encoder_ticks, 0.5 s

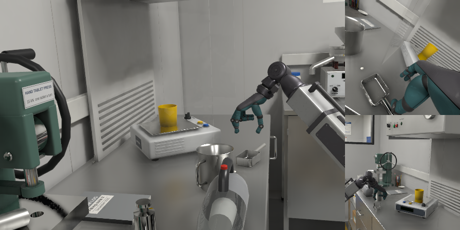R joints 83 130 99 27 -101 -24, 207 -493 956, 9 9 -99, 71 -70 0, 60, tips 15 10 122, 24 85 123, 6 84 123, -9 31 79, -18 32 71. Torso joints 283. Camera 1062 494 1315, -48 -85 -22, -86 50 -6
2996,3524,99,2361,900,1776,60,15,10,122,24,85,123,6,84,123,-9,31,79,-18,32,71,283

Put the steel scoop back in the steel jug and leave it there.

3017,3527,94,2264,869,1890,35,15,22,122,24,72,123,6,70,123,-9,31,77,-18,32,72,283
